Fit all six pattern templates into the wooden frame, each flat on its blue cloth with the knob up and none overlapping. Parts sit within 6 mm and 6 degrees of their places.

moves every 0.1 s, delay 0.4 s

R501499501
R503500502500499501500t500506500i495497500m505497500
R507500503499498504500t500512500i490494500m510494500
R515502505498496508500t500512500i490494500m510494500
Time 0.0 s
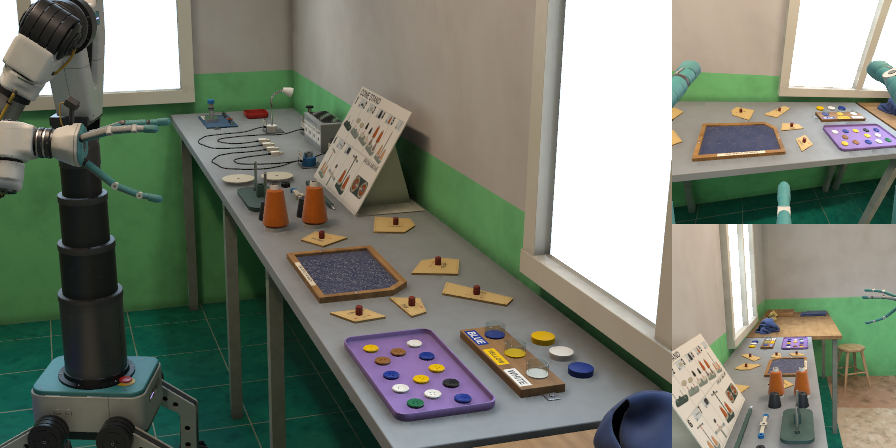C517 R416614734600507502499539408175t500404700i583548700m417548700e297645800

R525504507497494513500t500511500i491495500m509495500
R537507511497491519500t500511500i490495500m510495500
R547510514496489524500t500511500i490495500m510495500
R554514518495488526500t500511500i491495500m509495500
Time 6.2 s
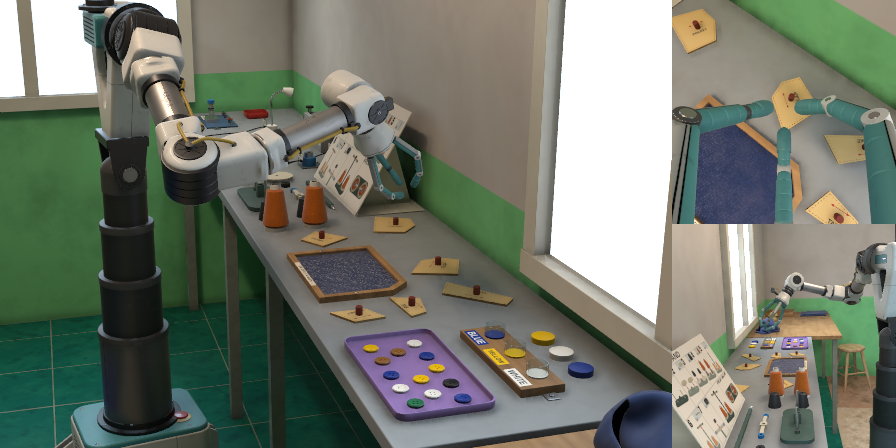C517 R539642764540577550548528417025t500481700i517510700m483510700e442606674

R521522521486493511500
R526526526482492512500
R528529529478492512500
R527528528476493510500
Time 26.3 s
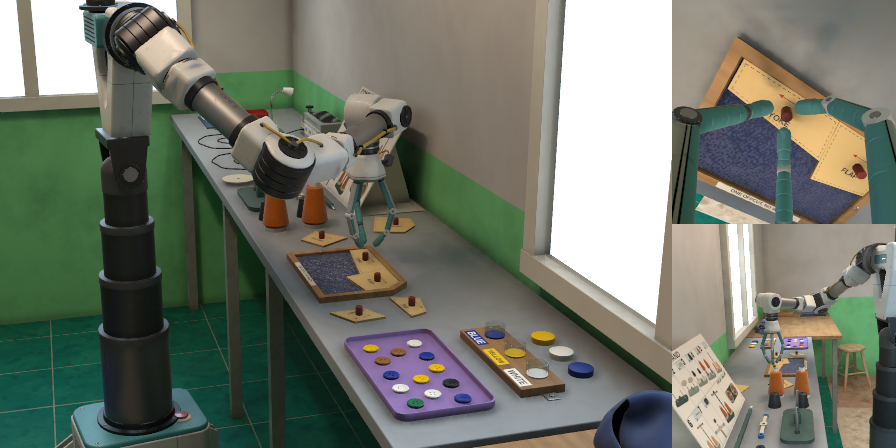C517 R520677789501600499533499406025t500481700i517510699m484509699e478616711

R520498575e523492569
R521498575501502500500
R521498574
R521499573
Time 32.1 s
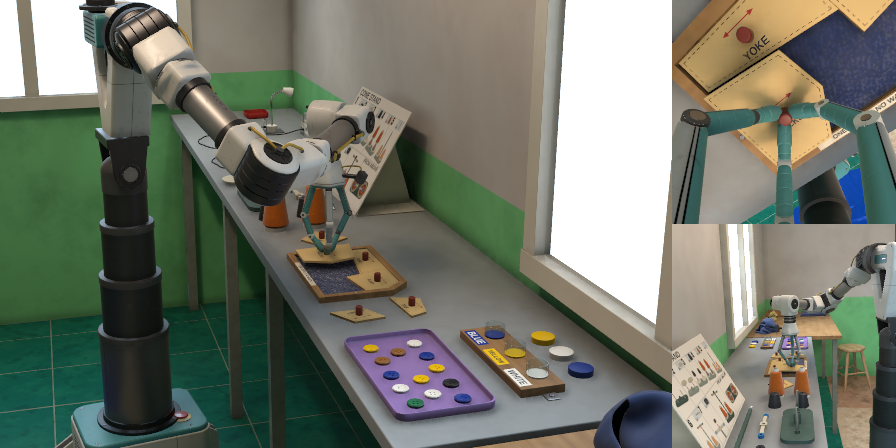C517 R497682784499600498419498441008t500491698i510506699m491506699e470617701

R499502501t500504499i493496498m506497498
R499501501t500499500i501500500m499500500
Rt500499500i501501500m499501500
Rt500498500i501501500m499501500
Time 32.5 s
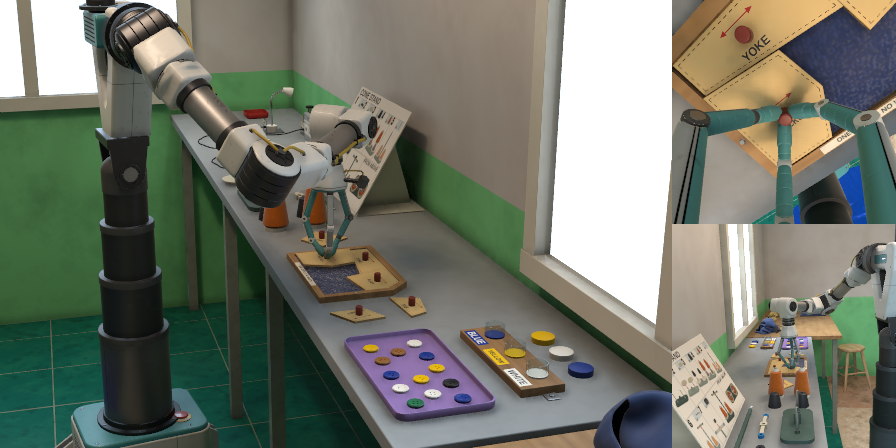C517 R498685784498600497419497441008t500491698i510506699m491506699e470618702

Ri501501500m498501500
Rt500495500i504502500m496502500
Rt500494500i504502500m495502500
Rt500495501
R499496500t500497501
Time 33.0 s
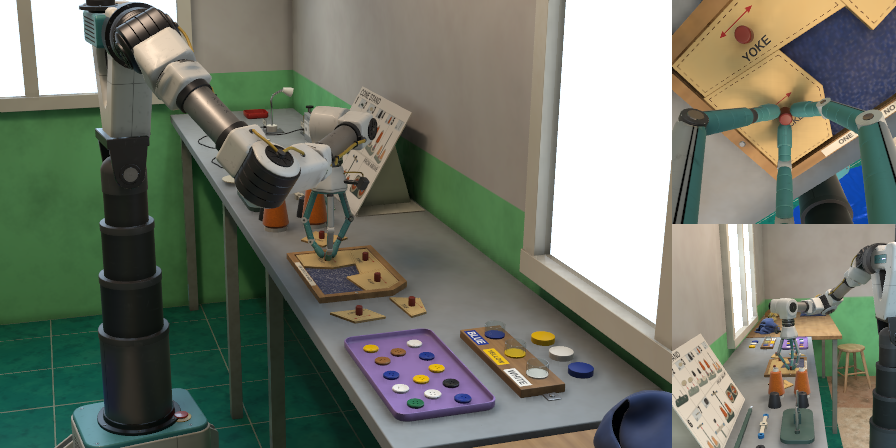C517 R498685784498600497419497441013t500488699i512507699m489507699e470618702

R499489500m499501500
R499481502t500499500
R498477507
R497478516
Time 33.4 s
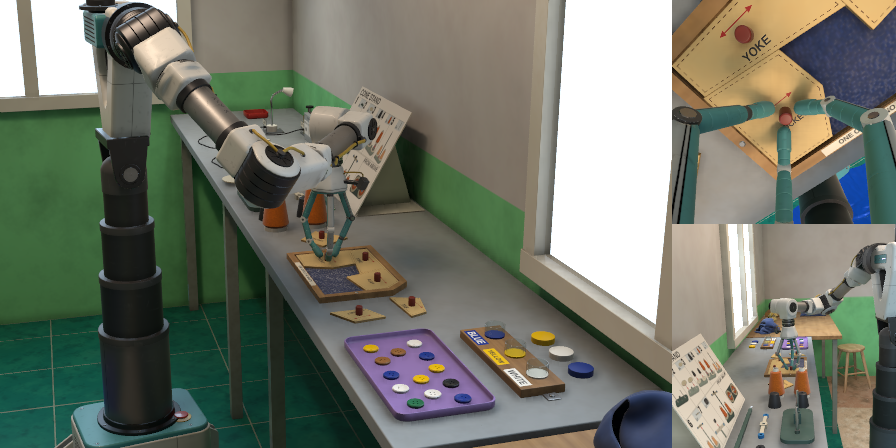C517 R498685784498600497419497441024t500482699i516509699m484509699e470618702

R496483529
R495489543501499499500e521503532
R494494557e528499543
R493497565e530498551
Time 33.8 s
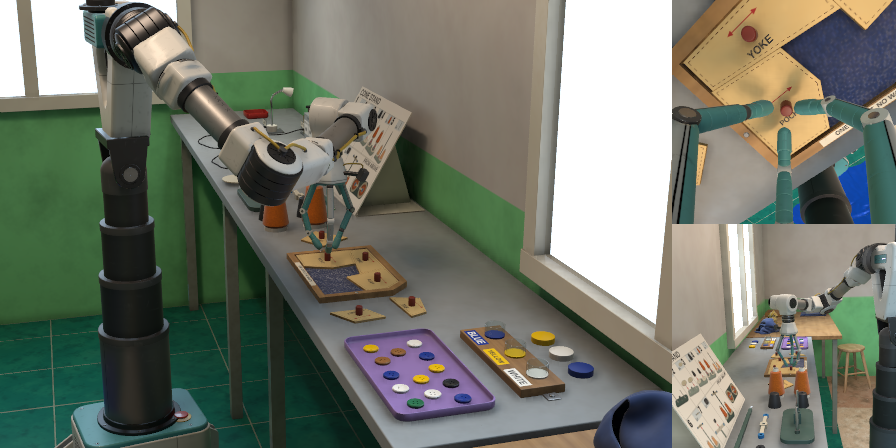C517 R497680785498600498419497441025t500481699i516509699m484510699e471617703

R492498569501500499500e528498556
R493500567501500499500e521501555
R494502557e512504547
R495504544501499499500
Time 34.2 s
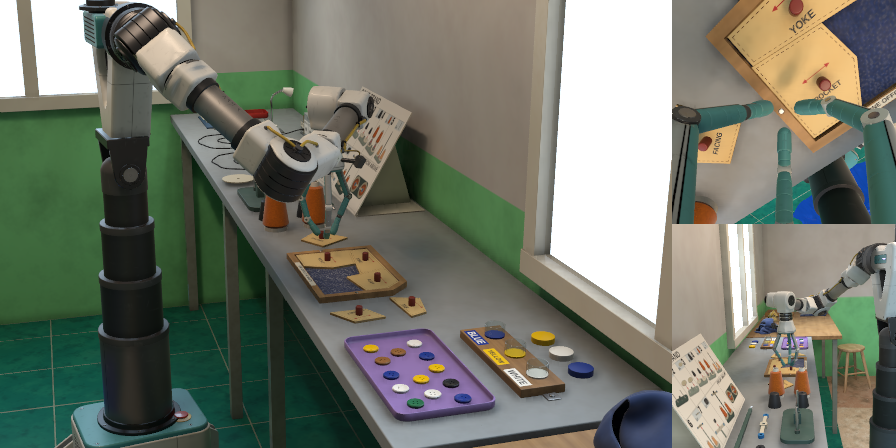C517 R496676803499600498419498441025t500481699i516509699m484510699e481618718

R496506528
R497505516
R498503507
hold
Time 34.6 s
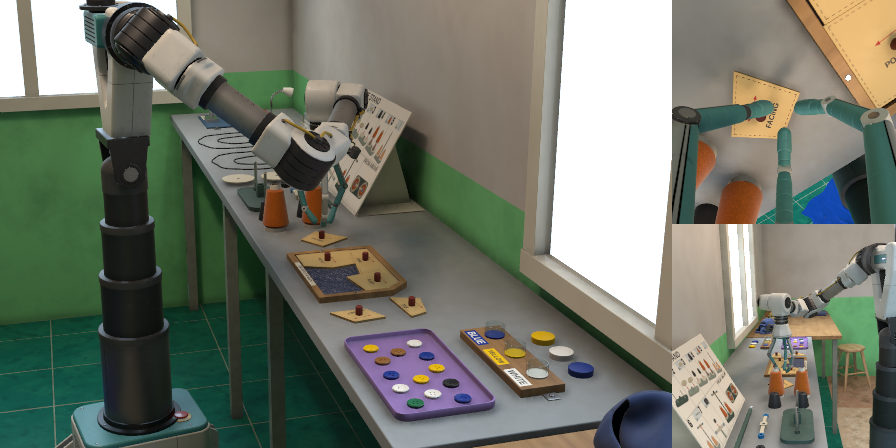C517 R494677823499600499420499441025t500481699i516509699m484510699e486619737

R499499501501500500500
hold
hold
R499504501
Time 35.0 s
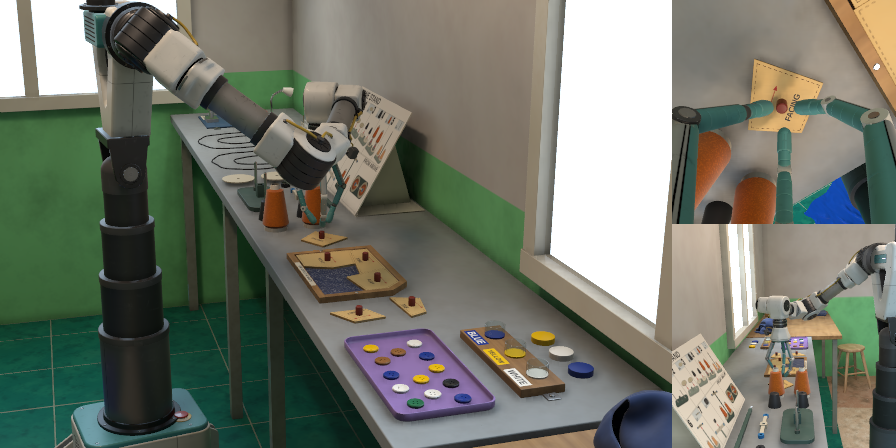C517 R494679827500600499420499440025t500481699i516509699m484510699e486620740

R498510501499501500500
R498516501
R498517501t500502500i498499500m501499500
R499515501t500505500i496498500m503498500
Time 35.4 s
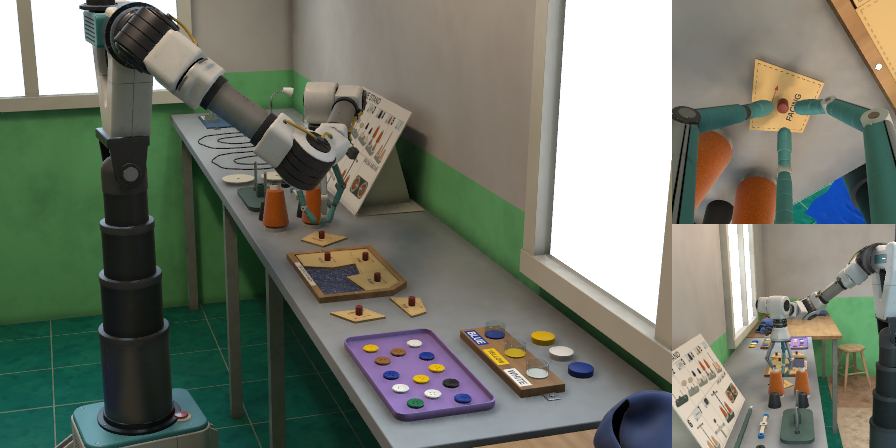C517 R494679828500600500420500440025t500481699i516509699m484510699e486620740

R499511500
R499506500t500505500i496498500m503498500
Rt500505500i496498500m503498500
Rt500505500i496497500m503498500
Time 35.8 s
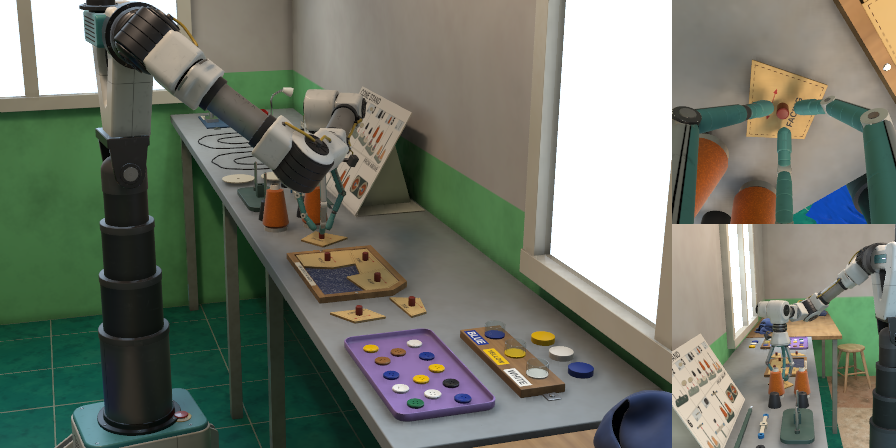C517 R494685828500600499419499441021t500483699i515508699m485509699e485622740

Rt500505500i496497500m503498500
Rt500503499i496497499m503498499
Rt500510496i486492494m513492495
Rt500518492i477487488m522487489
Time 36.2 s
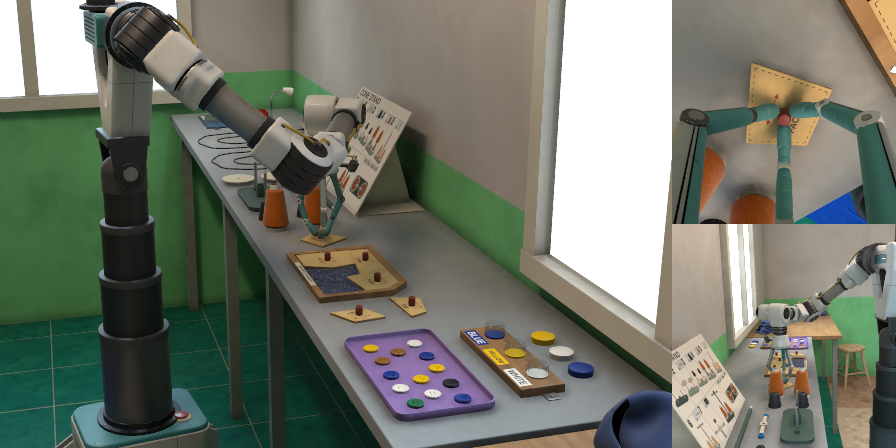C517 R494686828500600499419499441011t500489700i510506700m488507699e484622740

Rt500520492i475486487m526485488
R499496501t500518492
R499491501
R499484498
R499479492500502500500t500517493
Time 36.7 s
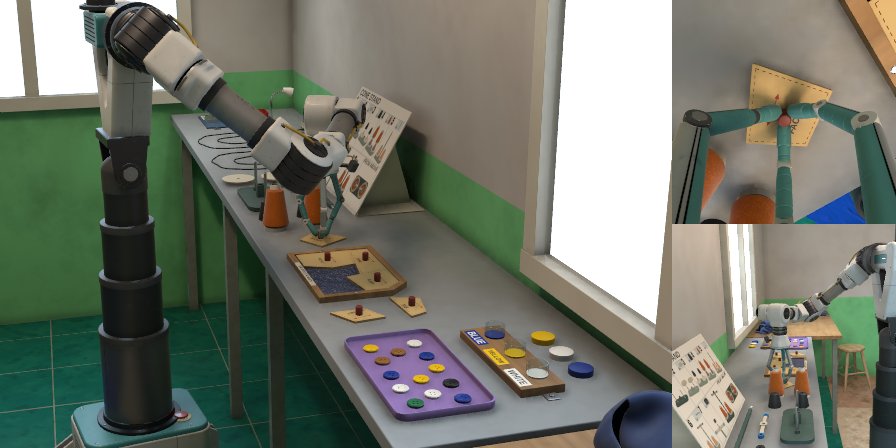C517 R494686828500600499419499441008t500491699i508505699m489506699e484622740

R501477480500504500500
R503478466500507500500
R505482450500509500500
R506490437500512500500
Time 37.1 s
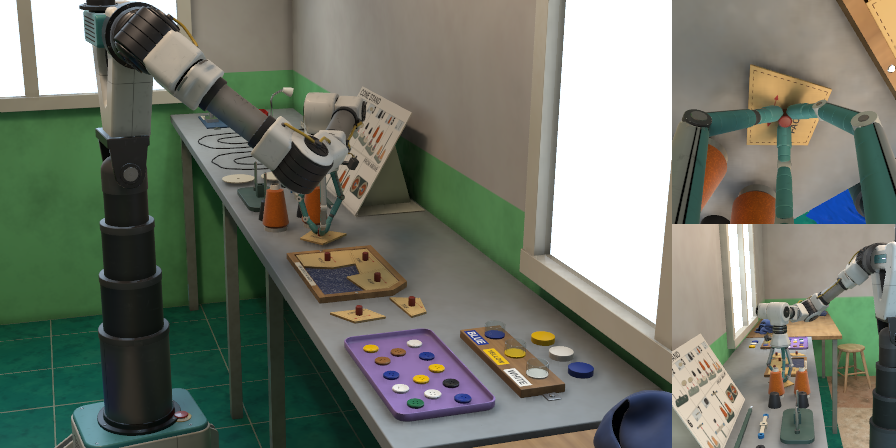C517 R494683827500600499419499441007t500492698i508505699m489507699e485621739

R506495429500513500500
R507498425500514500500i475488488m526485487
R507498424500514500500
R507499424500514501500
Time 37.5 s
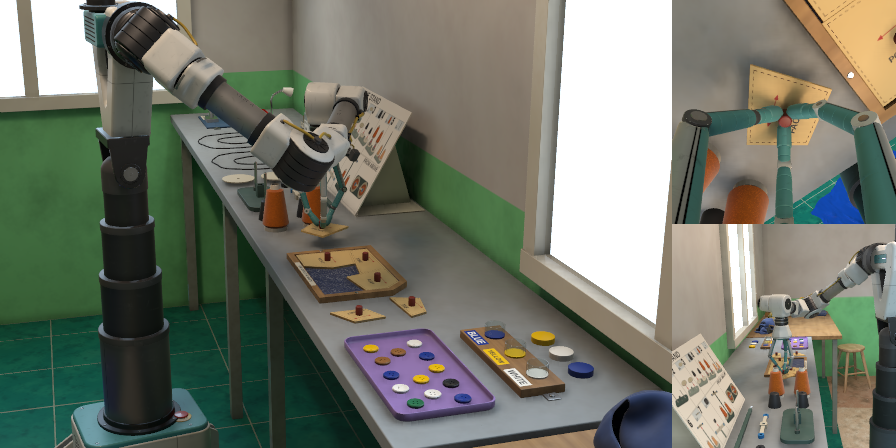C517 R495677815500600500415500448007t500492698i508505699m489507699e484617725

R507499425499514501500m525486488
R507499425499514500500
R507499425499514500500
R507500426500514500500
